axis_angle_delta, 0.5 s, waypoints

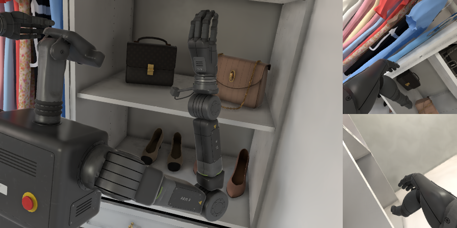R 337 -292 714, 67 0 74, -72 25 65, 60, tips 15 9 124, 21 84 125, 4 85 125, -12 85 122, -27 87 110. L 215 168 666, 82 -57 -3, -57 -82 9, 96, tips 15 12 123, 21 -106 124, 4 -106 125, -13 -107 122, -28 -104 102. Camera -455 -548 754, 86 37 -35, 42 -90 10

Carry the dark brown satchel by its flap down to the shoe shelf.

right position: 7.2 4.1 -0.8; rotation: 0.19 0.58 0.79 34.7; gripper: 6.0; thumb: 0.0 0.0 0.0; index: 0.0 0.0 0.0; middle: 0.0 0.0 0.0; ring: 0.0 0.0 0.0
left position: 0.0 0.0 0.0
